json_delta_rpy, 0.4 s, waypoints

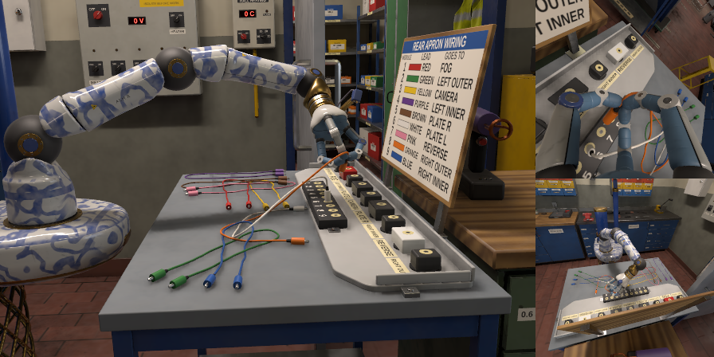R 718 -33 998, 19 -77 -61, -96 -27 3, 3, tips 0 -14 132, 4 2 133, -8 4 133. Base. Camera 513 -1078 1203, 4 97 -22, 100 -4 -3

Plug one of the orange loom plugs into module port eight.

{"arm": {"position": {"x": -5.1, "y": -32.6, "z": -38.7}, "rotation": {"roll": -1.6, "pitch": 0.8, "yaw": 1.5}, "grip": 0.00, "thumb": {"thumb_x": 0.0, "thumb_y": 2.9, "thumb_z": -1.9}, "index": {"index_x": -4.2, "index_y": -2.2, "index_z": -2.9}, "middle": {"middle_x": 4.0, "middle_y": -2.0, "middle_z": -2.6}}, "base": {"forward": -0.1, "left": 0.1, "turn_left": 0.0}}
